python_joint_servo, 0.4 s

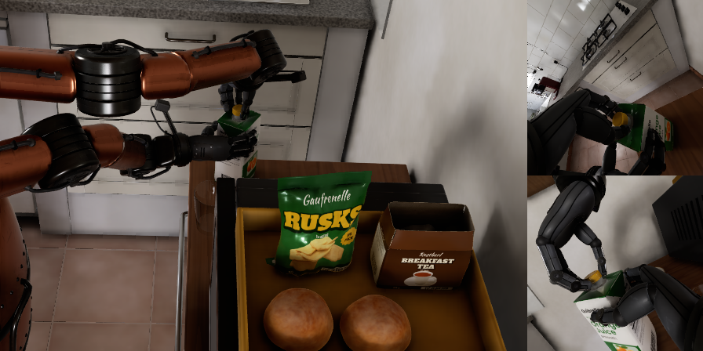R joints -35 107 16 50 18 -61 37, 558 346 1024, 55 81 -19, 83 -54 12, 59, tips 16 4 105, 17 75 105, 3 75 105, -10 75 102. L joints -22 88 -90 65 39 67 79, 562 357 1067, 1 -6 -100, 33 -94 6, 20, tips 13 -24 104, 18 -57 105, 3 -56 105, -11 -52 102. Torso joints 293. Camera 463 -847 2019, 10 73 -68, 99 -5 9
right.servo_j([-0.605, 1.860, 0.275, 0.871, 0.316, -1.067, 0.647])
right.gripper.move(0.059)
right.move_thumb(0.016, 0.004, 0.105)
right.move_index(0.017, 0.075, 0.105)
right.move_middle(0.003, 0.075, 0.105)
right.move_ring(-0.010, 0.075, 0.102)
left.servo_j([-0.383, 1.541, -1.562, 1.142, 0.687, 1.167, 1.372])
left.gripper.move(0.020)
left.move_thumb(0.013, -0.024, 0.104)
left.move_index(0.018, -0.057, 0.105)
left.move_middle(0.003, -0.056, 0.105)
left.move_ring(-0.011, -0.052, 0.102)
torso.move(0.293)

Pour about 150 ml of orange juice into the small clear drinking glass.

right.servo_j([-0.608, 1.867, 0.277, 0.860, 0.317, -1.059, 0.645])
right.gripper.move(0.043)
right.move_thumb(0.015, 0.047, 0.094)
right.move_index(0.017, 0.051, 0.102)
right.move_middle(0.003, 0.060, 0.103)
right.move_ring(-0.009, 0.068, 0.102)
left.servo_j([-0.378, 1.531, -1.564, 1.131, 0.681, 1.184, 1.378])
left.gripper.move(0.006)
left.move_thumb(0.015, -0.037, 0.101)
left.move_index(0.018, -0.048, 0.103)
left.move_middle(0.003, -0.053, 0.104)
